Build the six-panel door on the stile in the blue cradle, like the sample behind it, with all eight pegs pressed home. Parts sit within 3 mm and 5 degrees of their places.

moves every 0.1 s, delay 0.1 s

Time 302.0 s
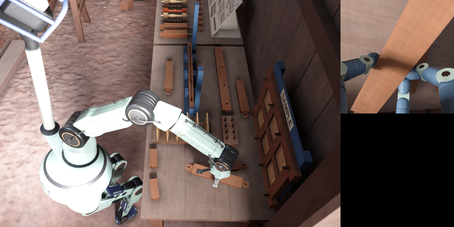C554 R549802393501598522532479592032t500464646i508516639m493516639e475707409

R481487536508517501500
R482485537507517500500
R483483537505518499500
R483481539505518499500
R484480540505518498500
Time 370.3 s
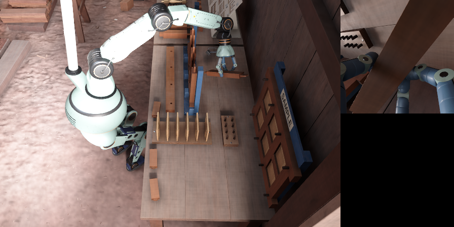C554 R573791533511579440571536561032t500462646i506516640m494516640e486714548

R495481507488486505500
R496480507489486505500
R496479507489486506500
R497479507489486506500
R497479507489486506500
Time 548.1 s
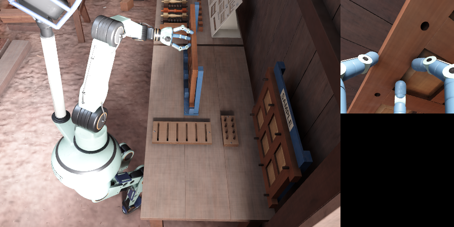C554 R522749550599513499487599499051t500462646i524520644m476519645e438687486

R492499500t500497501i509501502m491501502
R486498500i508501501m493501501
R482497500t500497501
R481497500t500499500i502500500
R485498500
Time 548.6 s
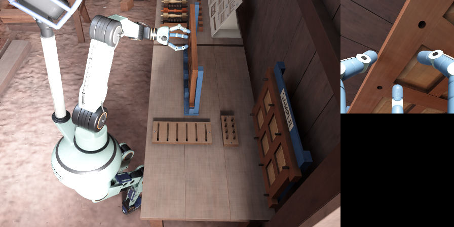C554 R517748550599514499486599499066t500459647i536521646m465521647e436685485

R490499500
hold
hold
R500500500
hold
R500499500501500501500t500506500i495497500m505497500
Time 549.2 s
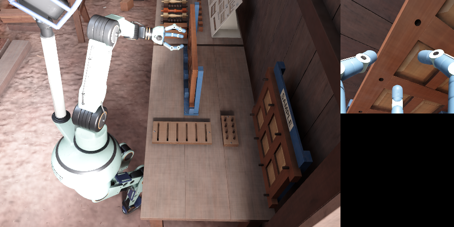C554 R512748550599514499486599499067t500459647i536521646m464521647e435684484

R501494496503501504500t500512500i490494500m510494500
R502488490505503507500t500513500i490494500m510494500
R503483484506504511500t500513500i490494500m510494500
R505481480507505514500t500512500i490494500m510494500
R506481476508506516500t500506500i490495500m509494500
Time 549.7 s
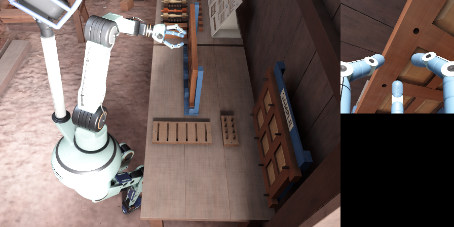C554 R513743546597524497477597506043t500472647i526515647m474515647e433681477

R507484475508506516500t500505500i495498500m505497500
R508485475508505516500t500502499i499500499m501499499
R510485475508505516500t500507497i495497497m506497497
R513485475508507516500t500501500i500499500m501500500
R517486476508507516500t500504499i494496498m506497498
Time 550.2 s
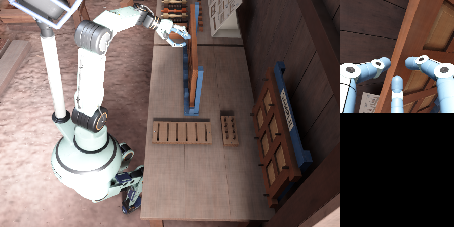C554 R517735533585552493451584523024t500481646i518511646m482510646e430675461

R521486478508508515500t500508497i489493495m511494495
R525487478508509514500t500513494i484491491m516491491
R530490478507510514500t500495501i504502502m496502502
R534494478507510514500t500491504m491505505
R537500479506510514500t500490504
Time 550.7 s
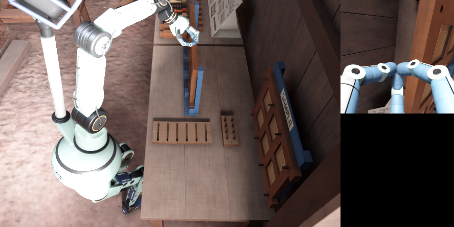C554 R529729520566575490435562544001t500490642i507504641m493504641e432675460

R539505478506510515500
R540512476507509515500
R540518474507508514500
R538525473507507514500
R535530473507506514500
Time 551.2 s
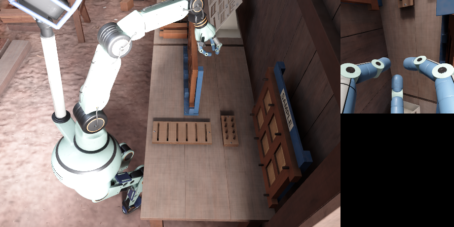C554 R549734507540591491430536562022t500481646i517509646m484510646e450683467

R531535472507506513500
R526539472506506511500
R521542472506506510500
R518543473506506510500
R515545473506507510500
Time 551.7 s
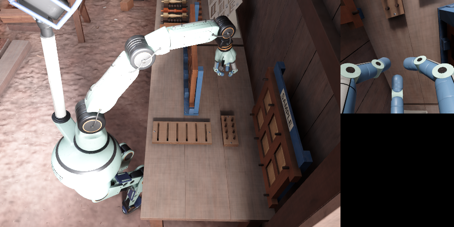C554 R564753493516599500433511573023t500481646i517509646m484510646e471696465

R512546474506507509500
R508547475505507508500
R505548476504507508500
R503550477504507508500
R501549479503507507500
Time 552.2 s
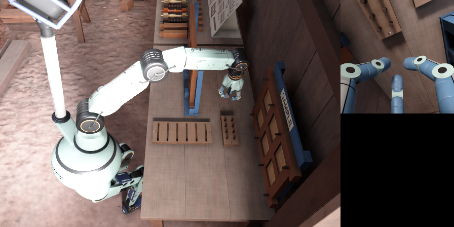C554 R569779479500600509443492581023t500481646i517509646m484510646e484708459

R499544485502505505500
R498538491501503503500
R499528496501502501500
R500518499
R500509500
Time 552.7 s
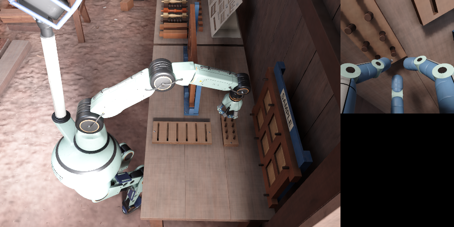C554 R569801472492599514451484585023t500481646i517509646m484510646e491716455

hold
hold
hold
R500505499
R500510498499500501500
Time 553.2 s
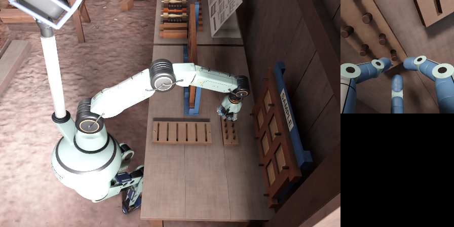C554 R569803472492599514451484586023t500481646i517509646m484510646e491716455

R500514498
R500515499
R500512500
R500508500
hold
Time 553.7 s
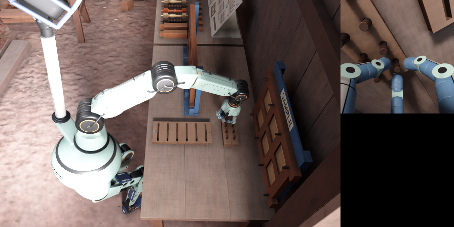C554 R569810471491599513451484586023t500481646i517509646m484510646e493719455

R500501500
Rt500505500i497499500m504498500
hold
Rt500505500m504498500
Rt500505500i497498500m504497500
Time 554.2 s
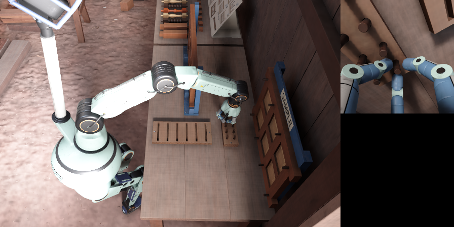C554 R569811471491599513451484586016t500485646i515509646m486508646e493719455

Rt500505500i497498500m504498500
Rt500505500i497498500m504497500
Rt500505500i496498500m504497500
Rt500501500i499499500m502499500
Rt500506496i492495495m509495494
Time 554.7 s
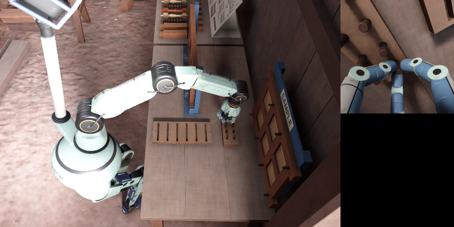C554 R569811471491599513451484586007t500490647i512507647m490506647e493719455

Rt500513492i483490489m517490488
Rt500519488i477487483m523487482
Ri478488485m522488484
Rt500517490
hold
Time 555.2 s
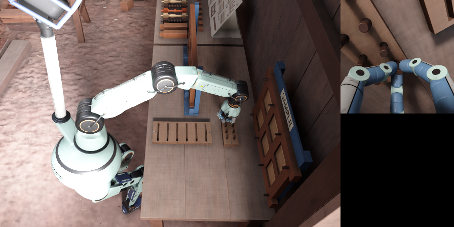C554 R569811471492599513451485586003t500492645i511506645m492504645e493719455

hold
R500487500m522489485
R499473502
R497463512498498498500
R495457523496497496500
R491456532494496495500
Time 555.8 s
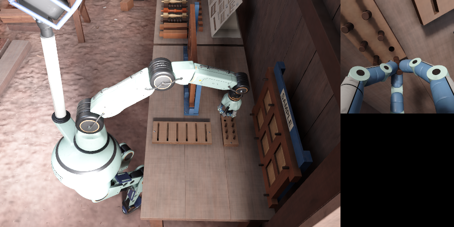C554 R568799474493599511449487585003t500492645i511506645m492504646e490715456

R489459535493495494500
R488460537493494493500
R487460537493493492500
R486461537493493492500
R485463537493493492500
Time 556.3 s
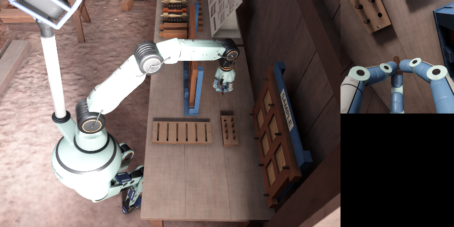C554 R562776493506600498440505579003t500492645i511506645m492504646e478703466

R485463537493493491500
R484463537493493490500
R484463536492493490500
R484463537492494490500i478488484m522490484
R483464538492494489500
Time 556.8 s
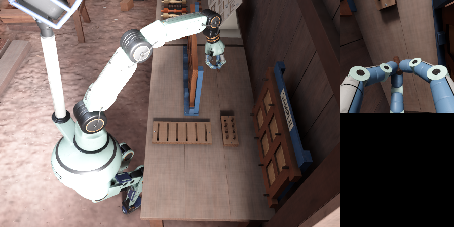C554 R554756513525596486433528569003t500492645i511506645m492504646e466695475

R481465537492494489500
R479466537493494489500
R477468538493494489500
R474472538493494489500
R470476538494495489500
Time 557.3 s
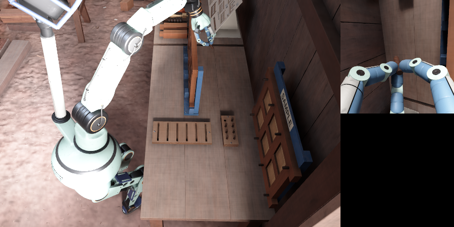C554 R544737533547585477434551555003t500492645i511506645m492504645e456694483

R467481537495495490500
R464486537495494491500
R463493537495493492500
R462499537495493492500
R462507538494493491500
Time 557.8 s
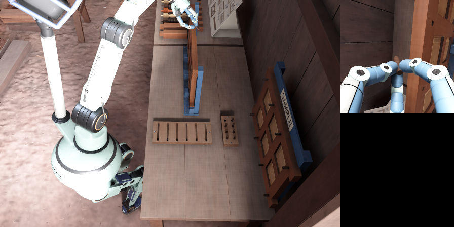C554 R525728554564573476439567542003t500492645i511506645m492504645e446693491

R465516538494493490500
R470524538494494490500
R476531537494494490500
R481538536494494490500
R486542533494495490500
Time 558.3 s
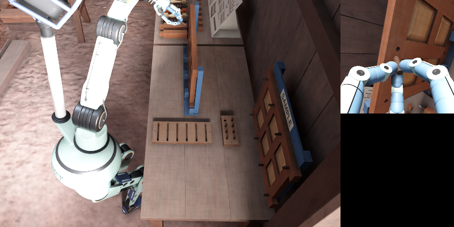C554 R509740574579557477449582527003t500492645i511506645m492504645e437699503

R491546530495495490500t500515491m523491484
R494547528495495490500
R495549525496495491500
R497549523496494491500
R498551520496494492500
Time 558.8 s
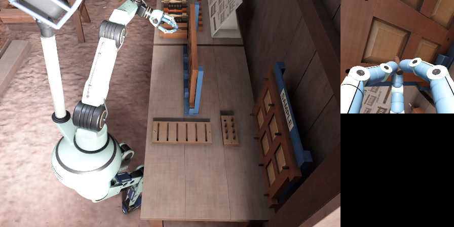C554 R504764589590539481463592515003t500492645i511506645m492505645e434715517

R498552518497494493500
R499553516497494493500
R501553514496493493500
R503553511497493494500
R504553509497494495500
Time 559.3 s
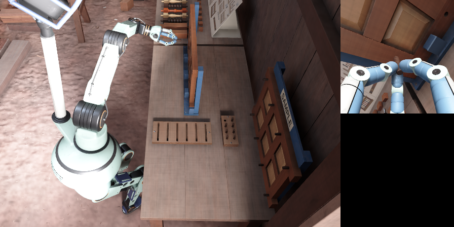C554 R504793598596525489475597504003t500492645i511506645m492505645e433736527

R508546506497495495500
R512535503498495497500
R515519500
R515507500500499499500
R509501500
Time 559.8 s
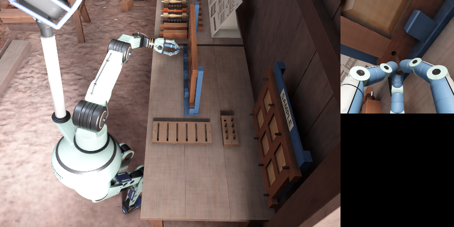C554 R510811601598519495480598499003t500492645i511506645m492505645e435752531

R503500500
Rt501515491i477489484
hold
hold
R502500501500499499500
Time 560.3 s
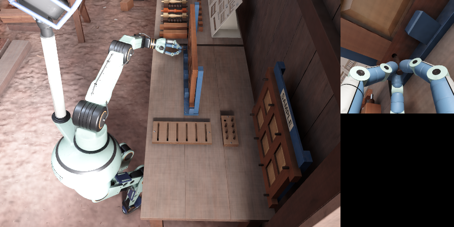C554 R512811601598519496481598499003t500493645i511506645m492505646e436754530

R504501502501498498500
R505502501
R504501500500499499500
R504500500
R505500500
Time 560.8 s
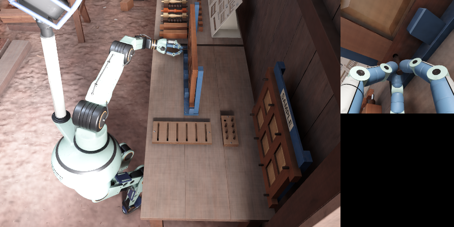C554 R513811601599517498483599499003t500493645i511506645m492505646e437755530

R506500500
R506500500
R506500500
hold
R501500500
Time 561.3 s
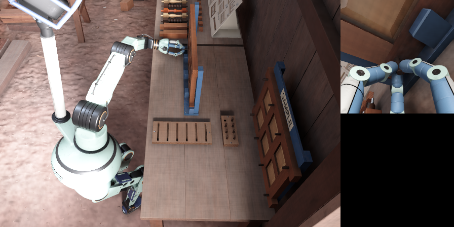C554 R517811601599517498483599499003t500493645i511506645m492505646e439756530

hold
hold
R504500500
R508500500
R509500500
R509500500t501515491i476488483m523492484
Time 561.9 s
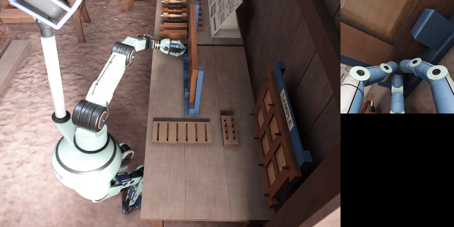C554 R519811601599517498483599499003t500493645i511506645m492505646e440756530

R508500500
R509500500
R510500500
R510500500t501514492i476488484m522491485
Rt500515491i478487486m520487485
